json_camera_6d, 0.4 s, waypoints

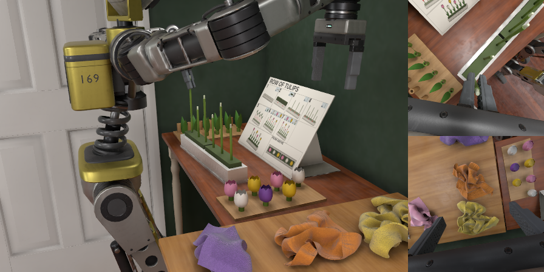R 271 -120 840, -4 96 28, -29 -28 91, 110. L -50 -196 1547, 31 95 9, -60 27 -76, 7. Base. Camera 546, -4 -95 -31
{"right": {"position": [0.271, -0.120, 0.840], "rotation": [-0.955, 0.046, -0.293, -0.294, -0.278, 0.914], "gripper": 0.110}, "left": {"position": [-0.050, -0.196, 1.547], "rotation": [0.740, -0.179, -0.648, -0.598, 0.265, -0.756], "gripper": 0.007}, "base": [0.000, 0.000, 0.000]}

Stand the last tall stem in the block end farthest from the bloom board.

{"right": {"position": [0.271, -0.120, 0.841], "rotation": [-0.955, 0.046, -0.293, -0.294, -0.278, 0.914], "gripper": 0.110}, "left": {"position": [-0.050, -0.188, 1.550], "rotation": [0.740, -0.179, -0.648, -0.597, 0.266, -0.757], "gripper": 0.000}, "base": [0.000, 0.000, 0.000]}
